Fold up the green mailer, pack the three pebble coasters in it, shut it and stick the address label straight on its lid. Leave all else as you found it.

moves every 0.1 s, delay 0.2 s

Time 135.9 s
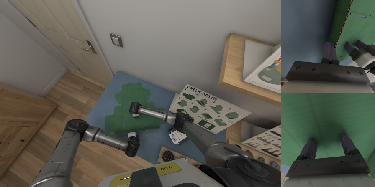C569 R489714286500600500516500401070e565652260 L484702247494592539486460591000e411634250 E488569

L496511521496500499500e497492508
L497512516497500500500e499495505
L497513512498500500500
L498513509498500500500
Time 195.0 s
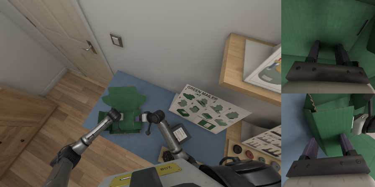C569 R501691270436577498423436497062e570659198 L454714274500600500400500496045e403648212 E488569

R548516500500500497500
R545516500500500497500 L501511495
R536513500500500497500 L500504495e498498501
R525510500 L500494495499500500504
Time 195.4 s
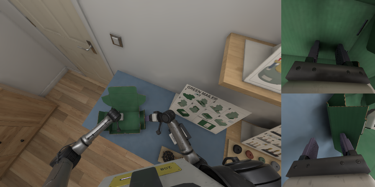C569 R521696270440580498420440497062e583657197 L454714274500600500400500496045e403648212 E488569

R513505499 L499478497
R504502499 L498463501500501500510
Re496501499 L496456502501507500500
L495458500500514500517
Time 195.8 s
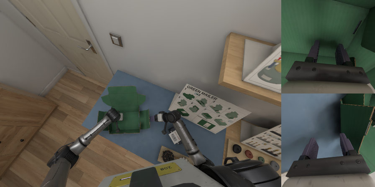C569 R527698270441581498420441497062e587656197 L453705273500600500400500497046e399645213 E488569

L493469499500523501500
L493481499500528501500
L493491499499527500500
L494495499499523500505
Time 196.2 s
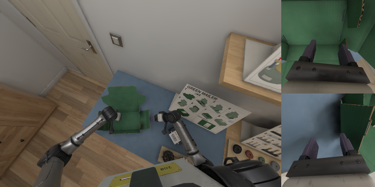C569 R527698270441581498419441497062e586656196 L451692273499600501403499526063e392640216 E488569

L496497499500519500500
L497498498500517500506
L495498499500519500500
L494498499499522500508
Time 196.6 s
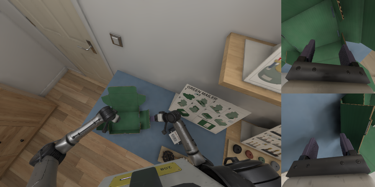C569 R527698270441581498419441497062e586656196 L449690272499600500416499554074e388636218 E488569

L492497500499526500500
L491497500499529499507
L489497501499531499500
L488497501499532500504
